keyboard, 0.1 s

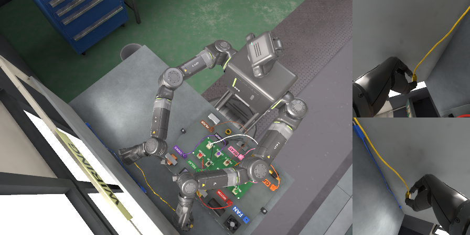R -255 1005 181, -53 70 47, -66 -1 -75, 2, tips 17 33 124, 17 56 125, 7 45 63, -11 43 56, -22 42 51. L 45 1005 -135, 48 69 -54, 74 1 67, 3, tips 16 -32 124, 16 -55 125, 7 -45 63, -10 -43 56, -22 -41 51. Base. Camera 1169, -1 94 33, 100 1 0

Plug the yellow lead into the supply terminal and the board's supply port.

R> d21 r14 s7 k3 e1 l3 x2 L> d15 r14 i2 q4 j3 x3
